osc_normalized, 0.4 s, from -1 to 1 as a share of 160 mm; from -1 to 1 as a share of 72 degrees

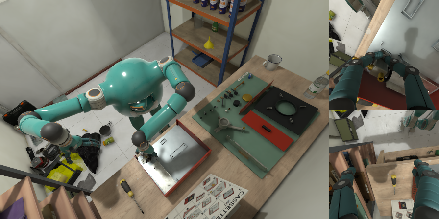R 356 -368 216, 0 -1 -100, -18 98 -1, 126, tips 0 -75 146, 12 74 147, -12 74 147. L 448 -93 37, -1 -1 -100, 70 71 -1, 35, tips 0 9 146, 12 -10 147, -12 -74 146. Base. Camera 819 -34 972, -54 13 -83, 42 90 -13

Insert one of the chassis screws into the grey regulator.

[0.000, 0.000, 0.000, 0.000, 0.000, 0.000, -1.00, 0.000, 0.000, 0.000, 0.000, 0.000, 0.000, 0.000, 0.000, 0.000, 0.000, 0.000, -0.003, 0.000, 0.000, 0.000, 0.43, 0.000, 0.015, 0.000, 0.000, -0.017, 0.003, 0.000, 0.000, 0.000, 0.000, 0.000, 0.000]
